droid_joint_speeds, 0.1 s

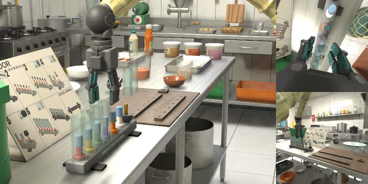R joints 131 9 37 85 -37 -62 -25, 815 -7 1044, -2 0 -100, -92 39 2, 53. Torso joints 624. Base. Camera 803 1325 1388, -6 -97 -24, -100 7 -1

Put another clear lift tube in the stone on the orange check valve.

[0.13, 0.26, -0.01, 0.13, -0.09, -0.11, -0.08, 0.51, 0.001, 0.000, 0.000, 0.00]
